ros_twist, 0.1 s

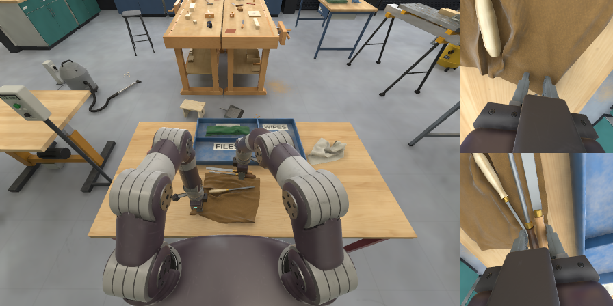R 500 -61 892, 1 0 -100, 99 -12 1, 40. L 361 148 813, 0 0 -100, -100 0 0, 30. Base. Head 0 52. Camera 18 0 1679, 61 0 -79, 0 -100 0

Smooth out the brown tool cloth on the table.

right_twist: {linear: {x: 0.000, y: 0.000, z: 0.000}, angular: {x: 0.00, y: 0.00, z: 0.00}}
right_gripper: {position: 0.033}
left_twist: {linear: {x: -0.056, y: -0.013, z: 0.000}, angular: {x: 0.00, y: 0.00, z: 0.00}}
left_gripper: {position: 0.031}
cmd_vel: {linear: {x: 0.000, y: 0.000}, angular: {z: 0.00}}
head: {pan: 0.00, tilt: 0.00}
